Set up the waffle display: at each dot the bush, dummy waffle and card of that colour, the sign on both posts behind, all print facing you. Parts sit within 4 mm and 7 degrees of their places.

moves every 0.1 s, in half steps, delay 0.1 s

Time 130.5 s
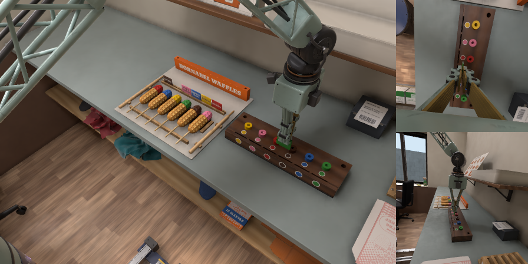C547 R560680406499600501565500576002e477521365

R576510420
R574508424
R564510432
R551512446
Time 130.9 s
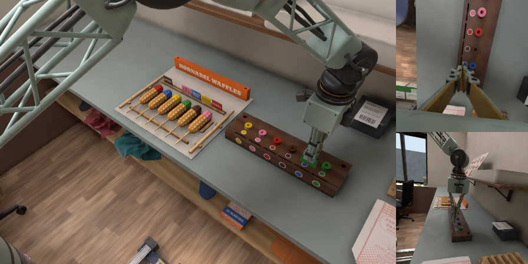C547 R575682389499600501565500576002e486528355

R533514467
R516518483
R504512495
hold
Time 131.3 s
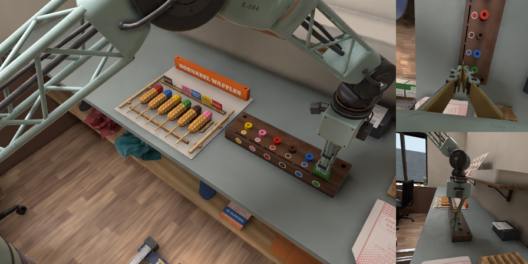C547 R581686382500600500565500576002e491533350

hold
hold
R502504496504498506500
R504510495508498512500
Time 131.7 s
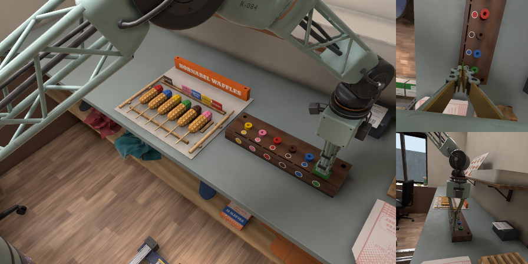C547 R581686382499600501564500577002e491533350

R503512497508500510500
hold
R499502502
hold
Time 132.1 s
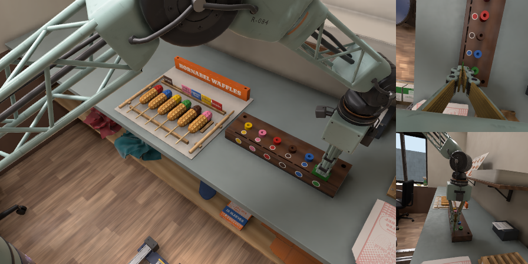C547 R582687382494600504564500577002e494537348

R502502501
R502500501
R503502499
hold
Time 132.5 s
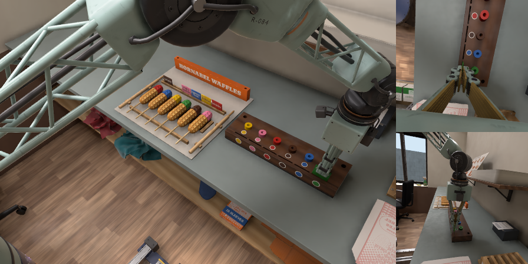C547 R582688382494600504564501577002e494537348

R500504500497500497500
R499506502496500494500
R497508503494500493500
R497510503494500493500
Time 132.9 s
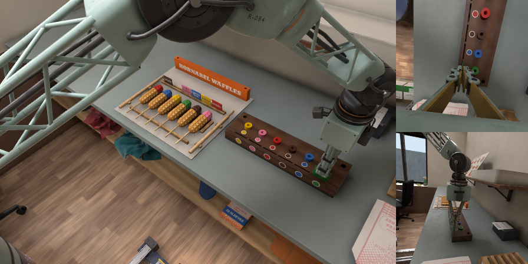C547 R582689382498600502564500576002e493536349

R497510503
R500508500
hold
hold
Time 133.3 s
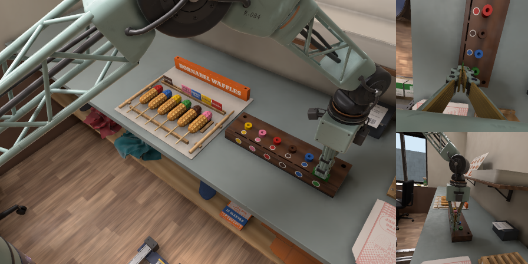C547 R582690382500600500564500577002e492536351

hold
R500500500500500500510
R500500500500500500509
hold
hold
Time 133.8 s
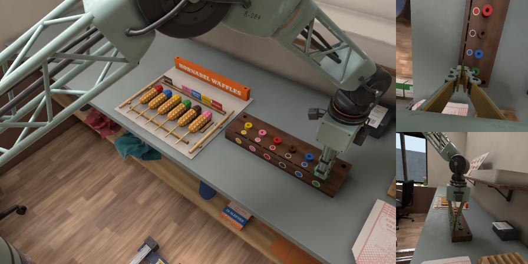C547 R582690382500600500564500577015e492536351

hold
hold
hold
hold
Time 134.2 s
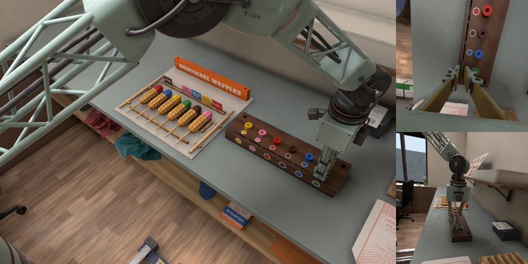C547 R582690382500600500564500577015e492536351

hold
hold
hold
hold
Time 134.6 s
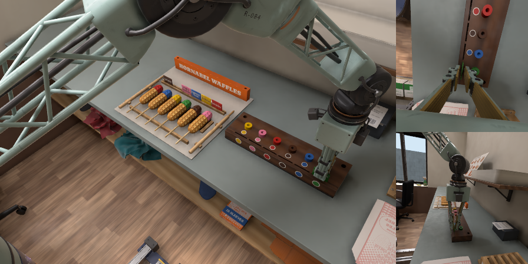C547 R582690382500600500564500577015e492536351

hold
R500478500
R497456503
R484442515
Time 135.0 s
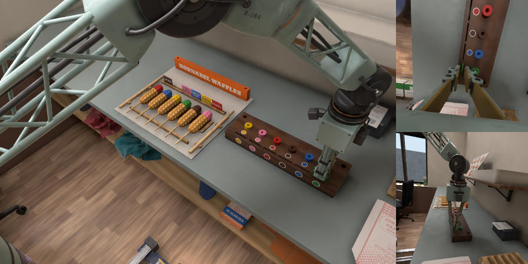C547 R582687382500600500564500577015e491533350

R472450533
R451466555
R434482573
R426494581
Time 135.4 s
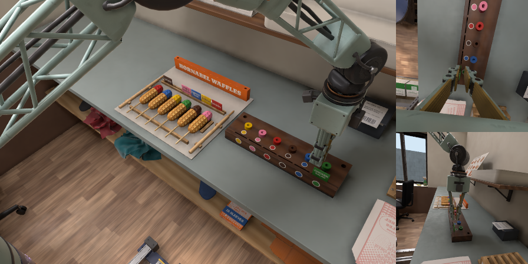C547 R574678391500600500564499576015e483524356

R423498582
R426500581
R424502580
R426504581
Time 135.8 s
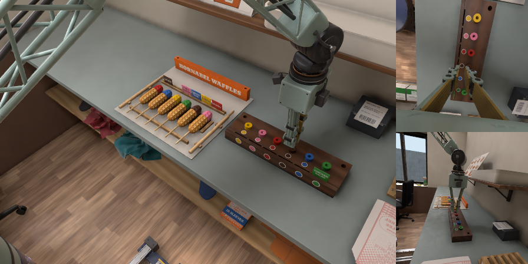C547 R558678409501600500564500577015e474519367

R426502581
R426502581
R424502580
R424502580
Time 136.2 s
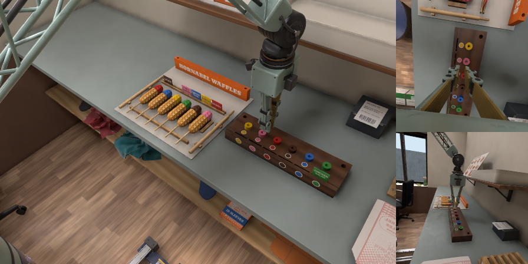C547 R542678426501600499564500576015e465517378

R426502581
R426502581
R426502581
R424502580
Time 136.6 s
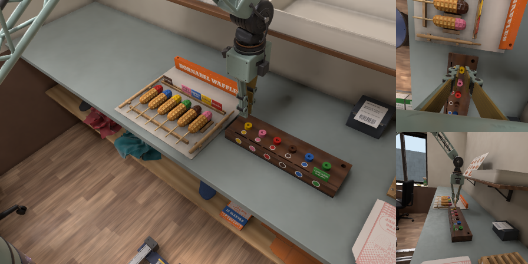C547 R526679444501600499564500577015e456516389

R424502580
R426502581
R427502579
R426502581
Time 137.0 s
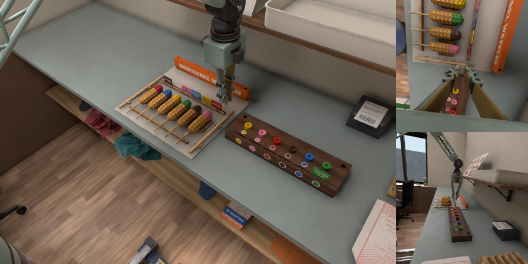C547 R510679462501600499564500576015e447517400

R426504581
R427506579
R428512575
R440518565
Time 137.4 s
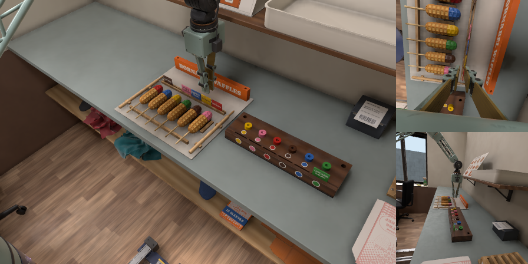C547 R494680479500600499564501576015e438519410

R454528552
R474532528
R488530512
R499514502
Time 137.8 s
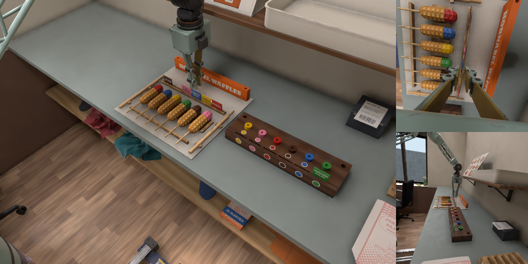C547 R486686488500600499564501576015e435524416

R502504501
hold
hold
R498516499500502500500
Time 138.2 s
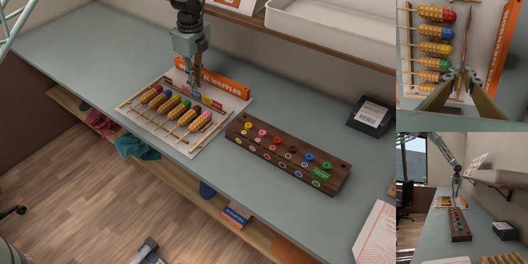C547 R486687489500600500564500577015e435525416

R499530497
R500538500500500500500
R500532500
R500524500
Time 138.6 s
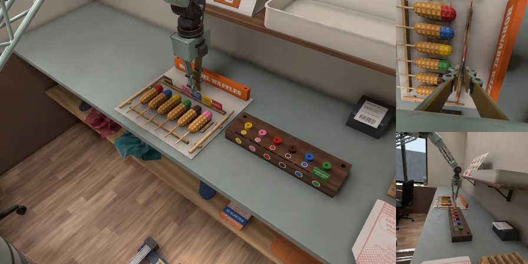C547 R486693488500600500565501576015e437529418

R500516500
R500508500
R500504500
R500502500500500500485
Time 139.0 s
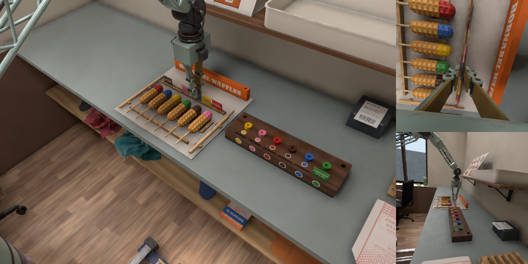C547 R486696488500600500565500576015e437530419

hold
hold
hold
hold
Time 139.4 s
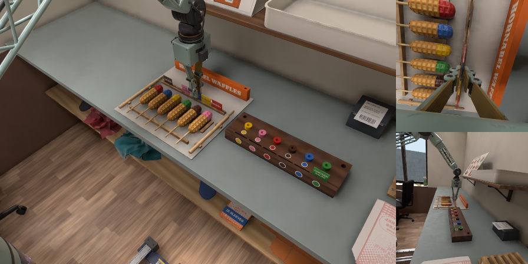C547 R486697488500600500565500576002e437530419

hold
hold
hold
R500482500
R500460500
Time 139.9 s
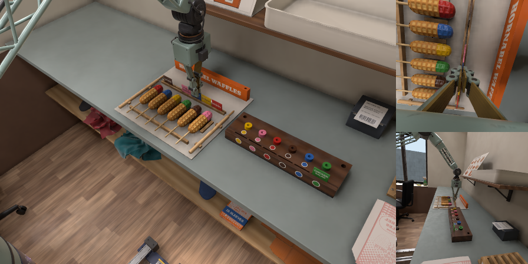C547 R486696488500600500565500576002e437529419

R498434499
R502426496
R509442484
R523468469
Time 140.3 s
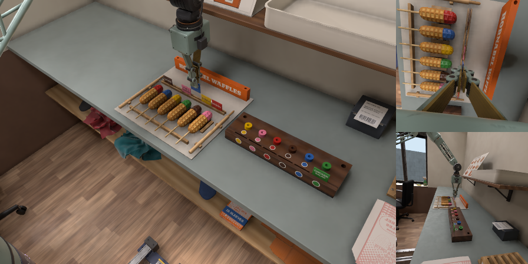C547 R486681487501600500565499576002e434520414

R545488446
R566492427
R575496418
R576498416
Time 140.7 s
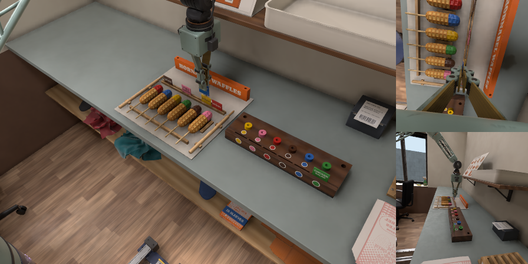C547 R498680473499600501565500576002e442517405

R575496418
R574494419
R574494419
R574492419
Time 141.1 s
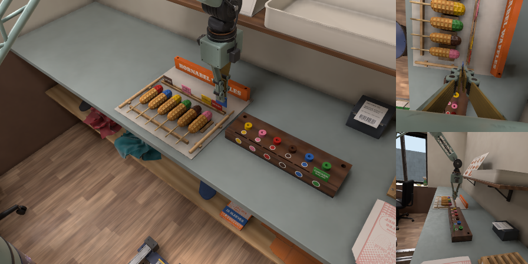C547 R514679455499600501565500576002e451515394

R574494419
R574496419
R576498420
R576498420
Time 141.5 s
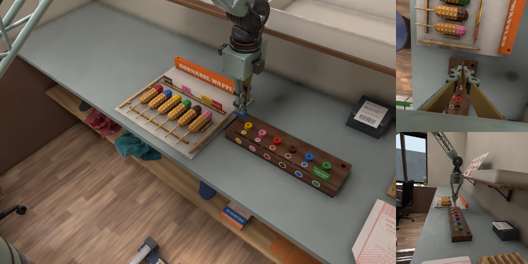C547 R528678439499600501565500576002e458515386

R578502421
R576506420
R574508419
R573508417
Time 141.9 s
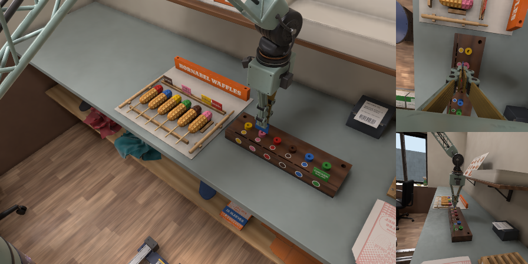C547 R546678420499600500565501576002e470518372

R573506417
R572506419
R571506420
R568506423
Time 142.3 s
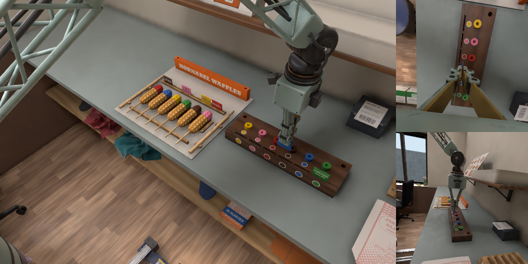C547 R562680402499600500565500576002e479522362

R553512436
R539516454
R521524479
R507528494
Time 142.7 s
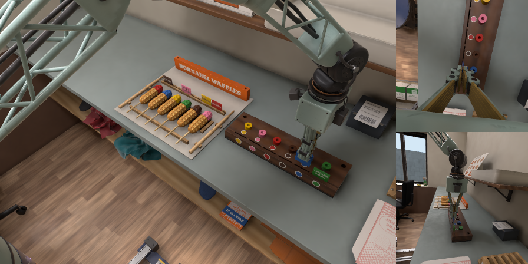C547 R570683391499600501565500576002e485526355

R499520502
hold
hold
hold
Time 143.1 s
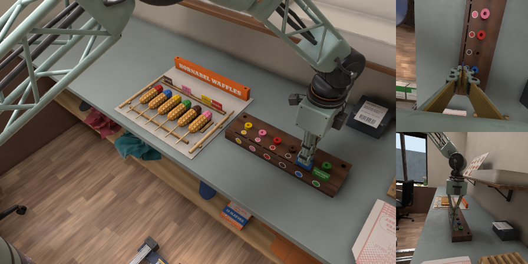C547 R570685391500600500565500576002e485527356

R501506498506500507500
R502510496510498511500
R503512497
R501508498505500504500
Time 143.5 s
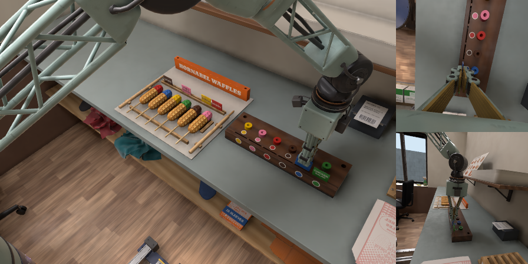C547 R571687391495600504564500577002e488530354

R500504500
R502502501
hold
R502502501
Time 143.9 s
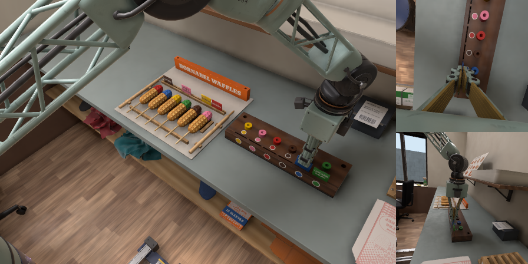C547 R571688391494600505564500577002e488531354

hold
R503502499
R500504500497500497500
R497506501494500493500
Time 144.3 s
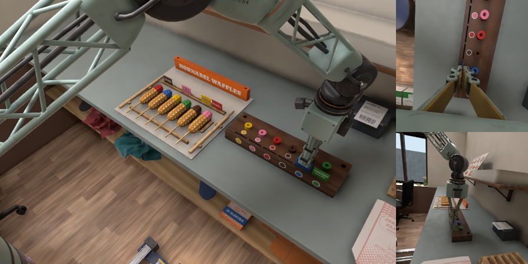C547 R571688391494600504564500577002e489531354

R496508505493500490500
R497508503495500491500
R497510501
R500506500498500499500
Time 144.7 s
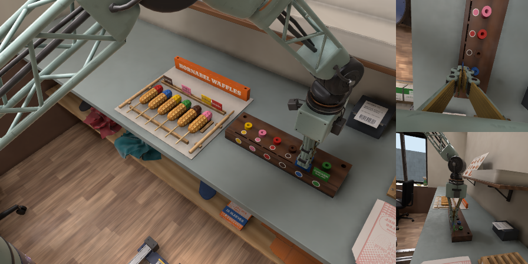C547 R570690391500600501564499577002e487529356

hold
R499502502
hold
hold
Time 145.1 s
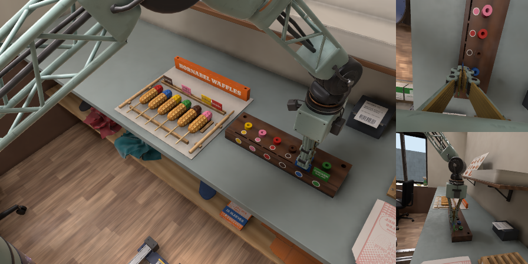C547 R570691391500600500564500577002e487530357

R500500500500500500510
R500500500500500500509
hold
hold
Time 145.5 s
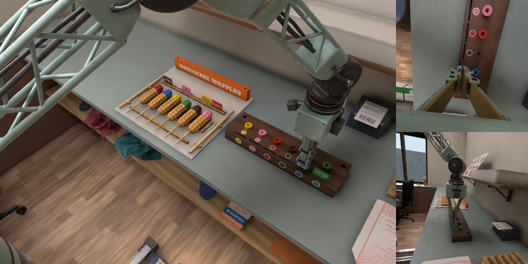C547 R570690391500600500564500577015e487530357

hold
hold
hold
hold
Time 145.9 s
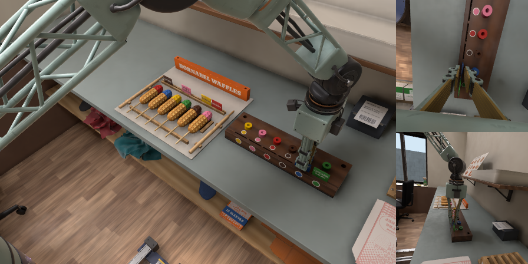C547 R570690391500600500564500577015e487530357

hold
R500478500
R497456501
R484444515
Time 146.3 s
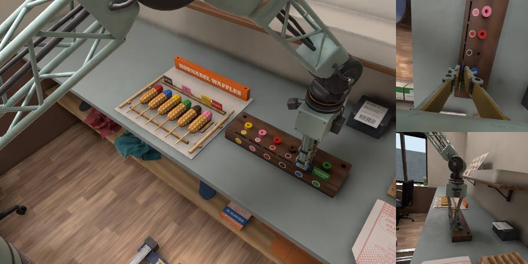C547 R570686392500600500564499577015e485527356

R469450534
R446466557
R431480570
R424494580
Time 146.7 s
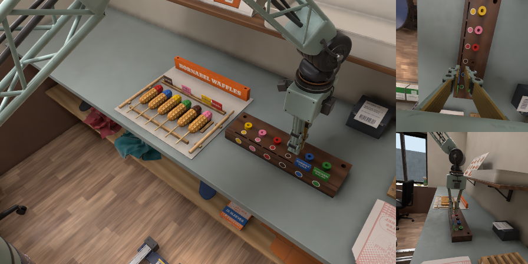C547 R560678402501600500564499577015e477519362

R423498582
R422500579
R422502579
R424502580
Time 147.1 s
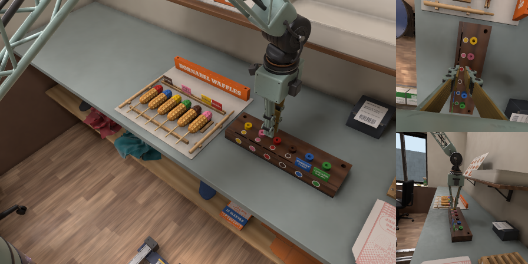C547 R543678420501600500564499576015e468515373

R424500580
R424500580501500503500
R424502580
R422502579
